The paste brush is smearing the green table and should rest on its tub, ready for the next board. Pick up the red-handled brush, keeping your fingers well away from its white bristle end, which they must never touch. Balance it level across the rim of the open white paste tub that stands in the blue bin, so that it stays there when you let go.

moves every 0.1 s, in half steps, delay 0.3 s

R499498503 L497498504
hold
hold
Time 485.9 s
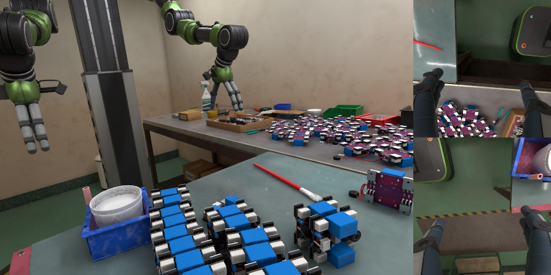C515 R398524378500600500559500419126t500425646i512574647m488574647e376439439 L515524458500600500441500581126t500575645i512426647m488426647e478438510

L499496503
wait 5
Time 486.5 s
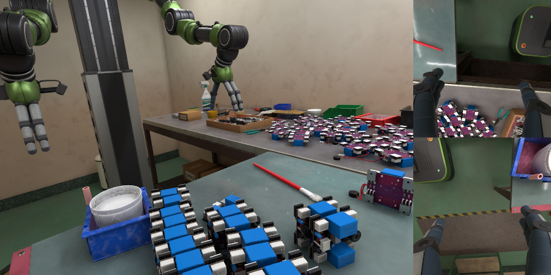C515 R398524378500600500559500419126t500425646i512574647m488574647e376439438 L515524458500600500441500581126t500575645i512426647m488426647e478438510

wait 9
Rt500501500i500499500m500499500 Lt500499500i500501500m500501500
R503498505498492496500t500509500i500491500m500491500 L500500500496498500500t500491500i500509500m500509500
R506500504496484491500t500512500i500488500m500488500 L501502497491496500500t500488500i500512500m500512500
R512502505493474486500t500511500i500489500m500489500 L503502496487496502500t500489500i500511500m500511500
R513504505493468481500t500510499i500490499m500490499 L505502496486496503500t500489500i500511500m500511500
R517506503492462479500t500511500i500489500m500489500 L504504494485494501500t500489500i500511500m500511500
R518506500493460481500t500511500i500489500m500489500 L505504491485492501500t500489500i500511500m500511500
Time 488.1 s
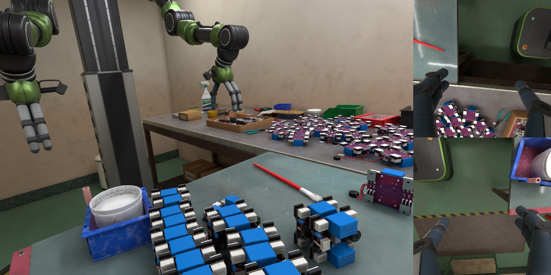C515 R399524378503600499563497423111t500435646i512563647m488563647e375440440 L515525457500600497440502580112t500565646i512436647m488436647e477439510

R518508500491460482500t500512500i500488500m500488500 L506504490483492502500t500489500i500511500m500511500
R518506500489460483500t500511497i500489496m500489496 L505506488481492502500t500489497i500511496m500511496
R519508502490458485500t500511493i500489492m500489492 L505508488481490502500t500489493i500511492m500511492
R518508500491458486500t500513486i500487485m500487485 L505506488480488501500t500488487i500513486m500513486
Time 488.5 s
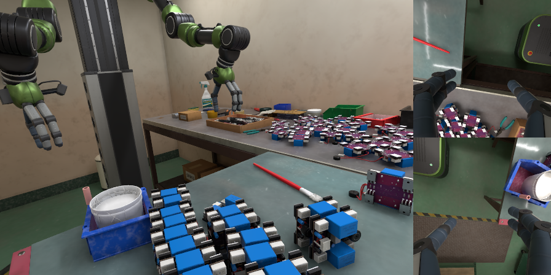C515 R403526377515599497578486439086t500448646i512551647m488551647e373445445 L516526455499599488437509577087t500553646i512449647m488449647e477441513

R518508500491458486500t500512486i500488487m500488487 L505506488479488502500t500488486i500512487m500512487
R518508500491458486500t500511491i500489492m500489492 L507506488479488502500t500489490i500511491m500511491
R518506500492458488500t500510496i500490497m500490497 L506508486479486502500t500489495i500510496m500510496
R518506500493456490500t500509499i500494499m500494499 L508506485479486502500t500490498i500506499m500506499
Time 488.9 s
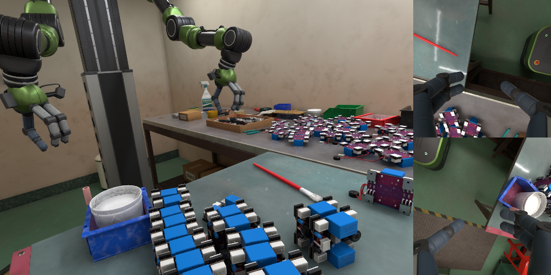C515 R406527377525597497589476461054t500463636i512534636m488534636e372448448 L518527452499597477432516572055t500538637i512465636m488465636e477443516

R520508499491456491500i500495500m500495500 L508508485479484502500t500495500i500505500m500505500
R520508499491456491500t500503498i500498499m500498499 L508508485477484502500t500495500i500505500m500505500
R518508500490456494500t500507496i500494498m500494498 L506508484477482502500t500499500i500502500m500502500
R517506498491458495500t500503499i500498499m500498499 L506508484479480502500t500494498i500503499m500503499
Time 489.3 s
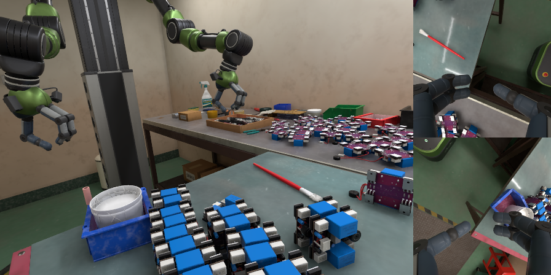C515 R410529377532595500594468487032t500475630i512524631m488524631e372449450 L519529449501594465427524563032t500525629i512475630m488475630e477445519

R517506498491456495500t500505498i500496499m500496499 L508508485479480502500t500498500i500502500m500502500
R520506499491456495500t500497502i500501501m500501501 L508510485479480502500t500495498i500504499m500504499
R520506499490456498500t500497502 L507508483479478502500t500501501i500501501m500501501
R520506499490456498500 L506508481479478503500
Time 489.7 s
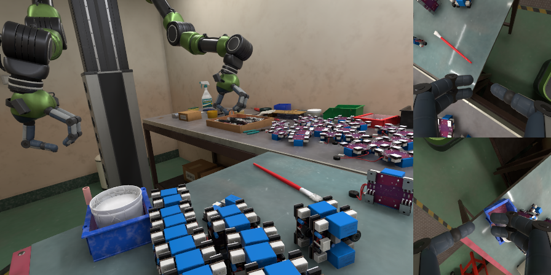C515 R414531376536593505592464517022t500481627i512520629m488520629e373450451 L521531445505588452419531550023t500520629i512479630m488479630e476448523

R520506499490456498500 L507508483481478502500
R520506499491456500500 L507510483481478502500
R518506500489458501500 L506510484480476501500
R518506500489458501500 L506508484480476501500
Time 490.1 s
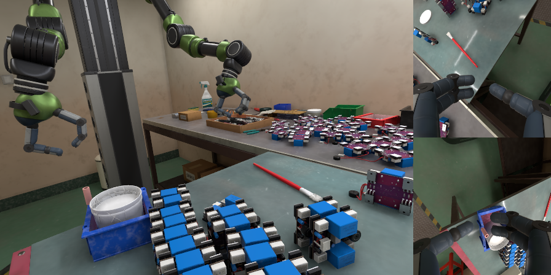C515 R417532376535593510585464540025t500478629i512521630m488521630e373450452 L522532442510582443414535536022t500520629i512480631m488480631e476449525

R518506500488456503500 L506508484483476502500
R520506499488456503500 L506508484483476502500
R520506499487456504500 L506508484486476503500
R520506499487458504500 L506506484486476503500
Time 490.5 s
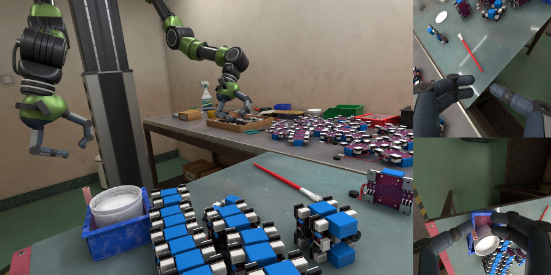C515 R420533376532594513571467562026t500478629i512521630m488521630e375449452 L524534439517575437409538520023t500521629i512480631m488480631e474451527

R518506500487458506500 L506506484487476502500
R518506500487458506500 L504506485487476502500
R518506500486458507500 L504506485487478502500
R519506502486458507500 L502506486487478502500
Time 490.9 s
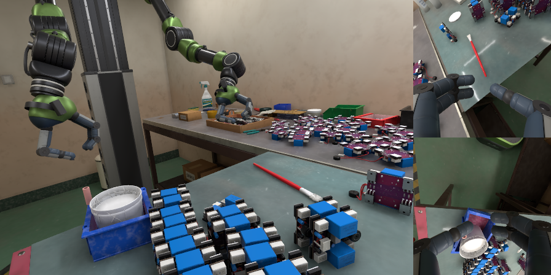C515 R424535375524596513550476583026t500478629i512521630m488521630e377449453 L526536435527569433407537501023t500521629i512480631m488480631e473451528

R519506502486458509500 L503506488489480501500
R519506502485460510500 L503504488491480500500
R518504500485462510500 L504504489492482502500
R516504501486466509500 L502504490492482502500
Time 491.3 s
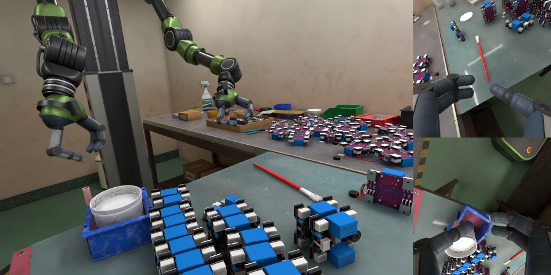C515 R428537375517598511528485595026t500478629i512521630m488521630e379449454 L527537432535565433408536486023t500521629i512480631m488480631e472452528

R512502501490474507500 L502502490492484502500
R508502503491480504500 L501502493494486501500
R504500503495488503500 L500500496
hold
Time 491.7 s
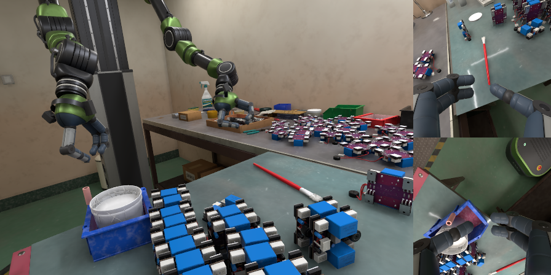C515 R430538375510599506510493599026t500478629i512521630m488521630e380449455 L528538430541563434409534475023t500521629i512480631m488480631e472452527

L498498501500498500500
hold
L499496503
L499496503
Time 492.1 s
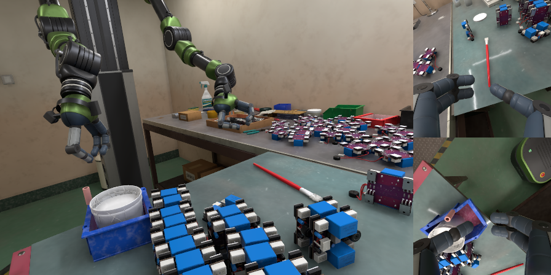C515 R431538375508600504503496600026t500478629i512521630m488521630e380449456 L528539429544561435410533470023t500521629i512480631m488480631e471451526

hold
hold
L497496504
R497496504 L497494504
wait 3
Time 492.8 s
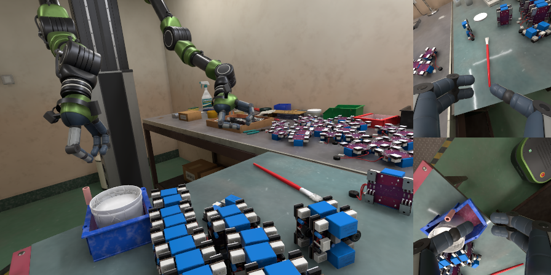C515 R431538375508600504503496600026t500478629i512521630m488521630e380449456 L528538429545562435411533470023t500521629i512480631m488480631e471451526

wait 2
R499496503
Re502506499 L496496502e498508501
Re498514501 Le494518505
Re499520503 Le491526509
Re497524504 L499496503e492530511
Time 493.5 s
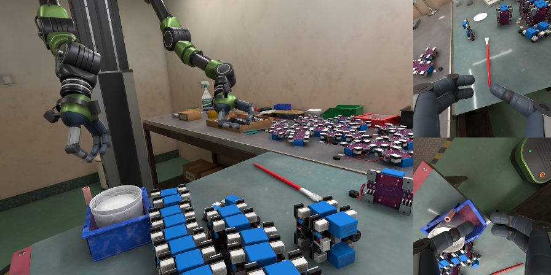C515 R431538375508600504503496600026t500478629i512521630m488521630e380450456 L528538429545562435411533470023t500521629i512480631m488480631e471452527

Re497528504 Le492534511
Re497534504 Le490538512
Re495536504 Le490542512
R498496501e495540504 Le490546512
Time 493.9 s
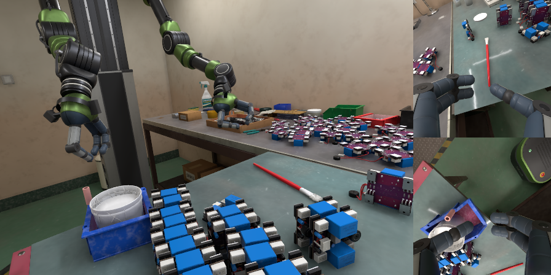C515 R431537375508600504503496600026t500478629i512521630m488521630e379453457 L528538429545562435411533470023t500521629i512480631m488480631e469456528

Re497544504 Le488548512
Re497546504 Le490552512
Re497550504 L498496501e490554512
Re499552503 Le492556511
